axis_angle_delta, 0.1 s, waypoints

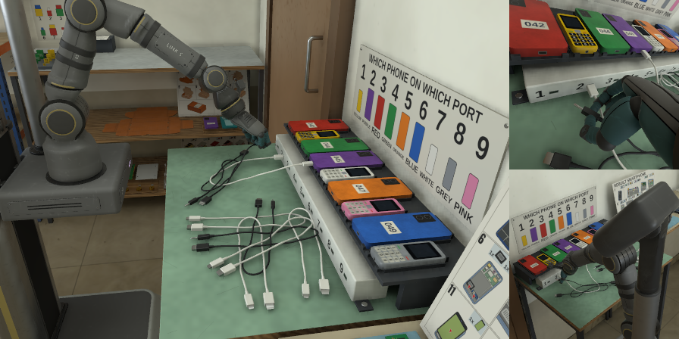R 541 -28 42, 20 33 -92, 65 -75 -13, 1, tips 15 28 90, 16 46 91, 5 38 54. Base. Camera 377 -1024 502, 14 88 -46, 99 -14 1

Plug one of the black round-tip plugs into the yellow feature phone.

position: 0.1 -1.5 1.6; rotation: -0.03 0.00 -1.00 22.0; gripper: 0.0; thumb: 0.1 0.4 -0.1; index: 0.1 -0.4 -0.2; middle: 0.0 0.0 0.0
base: 0.0 -0.1 0.0
